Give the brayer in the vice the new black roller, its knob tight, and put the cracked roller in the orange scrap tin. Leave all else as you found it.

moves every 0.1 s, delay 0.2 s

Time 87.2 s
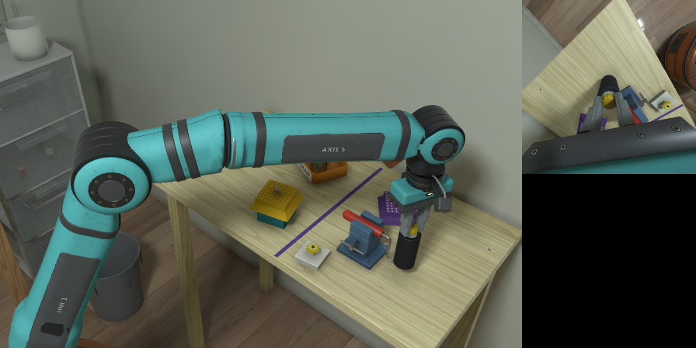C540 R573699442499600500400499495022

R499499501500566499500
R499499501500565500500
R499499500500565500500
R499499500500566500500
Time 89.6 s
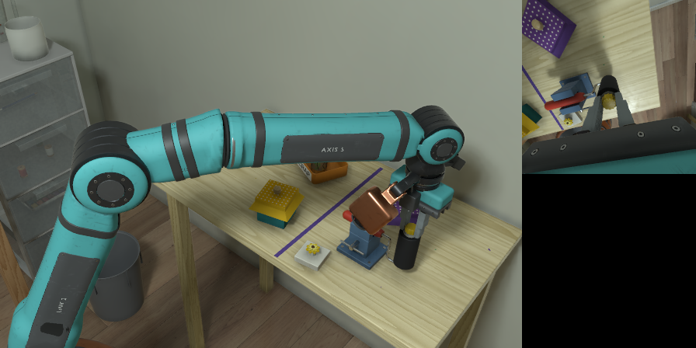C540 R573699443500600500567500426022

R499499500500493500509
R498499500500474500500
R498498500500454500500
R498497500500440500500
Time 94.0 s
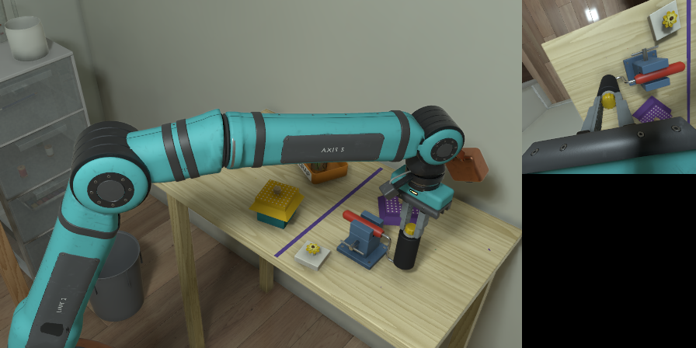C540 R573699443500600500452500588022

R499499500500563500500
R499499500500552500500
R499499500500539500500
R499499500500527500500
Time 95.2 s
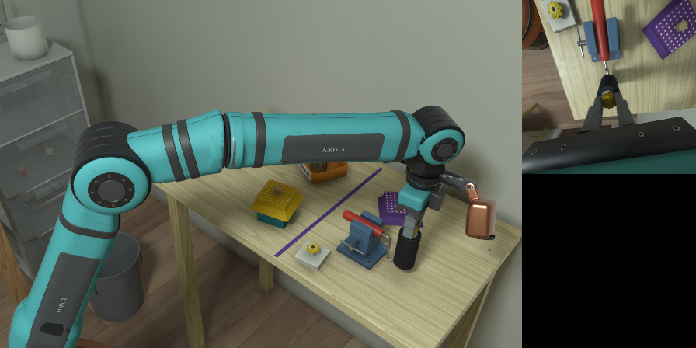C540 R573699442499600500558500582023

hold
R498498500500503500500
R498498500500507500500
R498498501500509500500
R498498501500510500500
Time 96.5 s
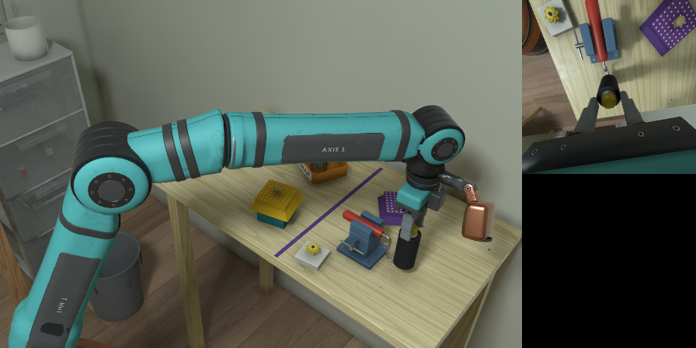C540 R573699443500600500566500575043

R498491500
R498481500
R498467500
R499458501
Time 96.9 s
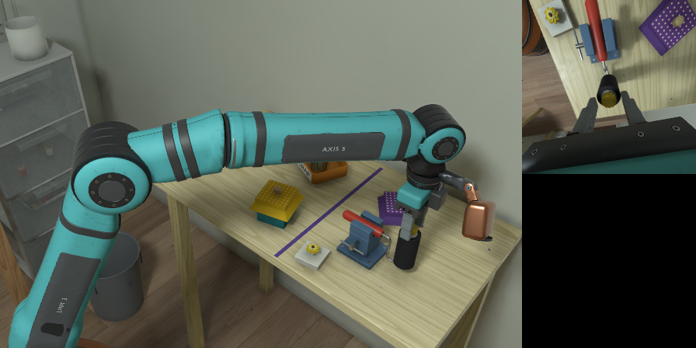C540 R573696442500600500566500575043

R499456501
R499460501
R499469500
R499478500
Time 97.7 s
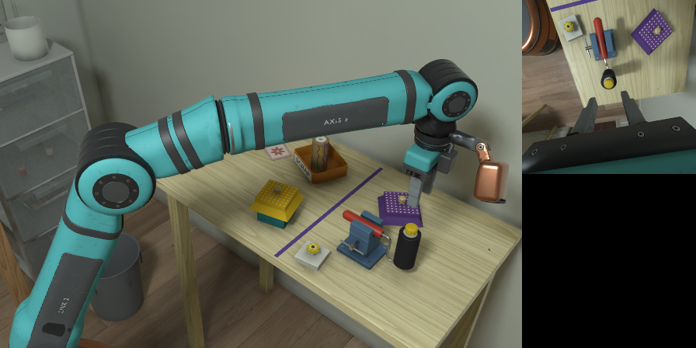C540 R573677443500600500566500575043

hold
hold
hold
hold
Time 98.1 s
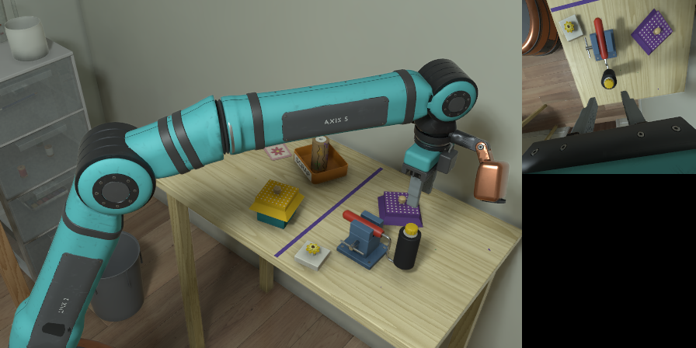C540 R573677443500600500566500575043

hold
hold
hold
hold
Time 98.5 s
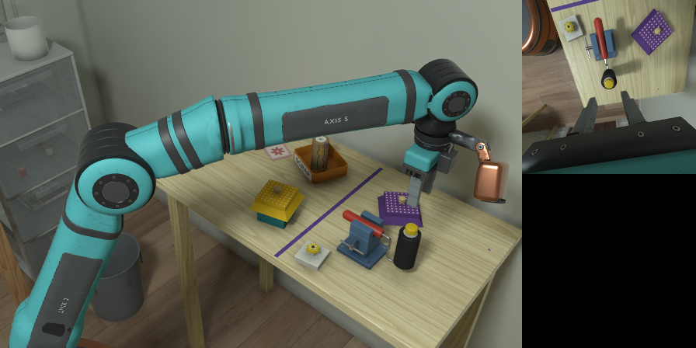C540 R573677443500600500566500575043

done
